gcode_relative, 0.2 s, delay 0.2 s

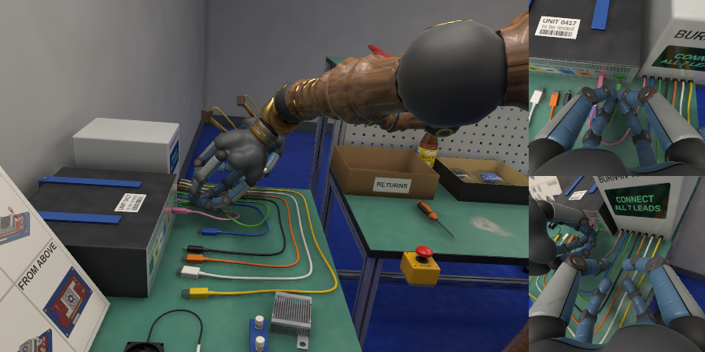R 672 -433 60, 63 54 -56, -18 -59 -78, 36, tips 0 -28 179, 28 0 179, 0 27 179, -27 0 179. L 750 -298 58, 65 1 -76, 55 -70 46, 6, tips 0 13 178, 12 0 178, 1 -13 178, -14 1 178. Camera 745 492 454, -15 -91 -39, -99 13 8

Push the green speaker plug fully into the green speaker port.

T2 G91 G1 X3.2 Y0.0 Z-0.3 A0.0 B0.0 C0.0 S0.0
